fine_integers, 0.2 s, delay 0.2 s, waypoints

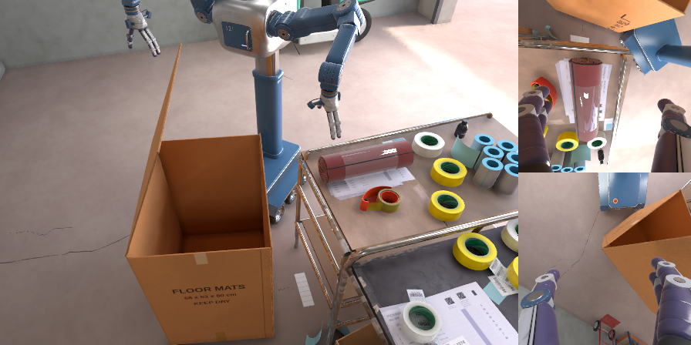R 547 -225 1242, 0 0 -100, 0 100 0, 126, tips 0 -75 146, 12 74 147, -12 74 147. L 423 569 1061, -21 -4 -98, -68 -72 17, 126, tips 0 84 140, 12 -83 141, -12 -83 141. Camera 1554 967 1915, -61 -39 -69, -51 86 -4
54685,-22481,124180,0,-31381,-13,12610,0,-7487,14559,1151,7362,14675,-1152,7362,14675,42322,56913,106069,27937,-11267,-2705,12610,0,8402,14020,1152,-8284,14149,-1152,-8285,14149

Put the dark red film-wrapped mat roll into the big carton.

54657,-22505,124178,-1,-31402,1,12610,0,-7487,14560,1152,7360,14675,-1151,7360,14675,38589,64015,99655,28445,-10790,-2532,12610,0,8401,14023,1152,-8317,14133,-1151,-8317,14133
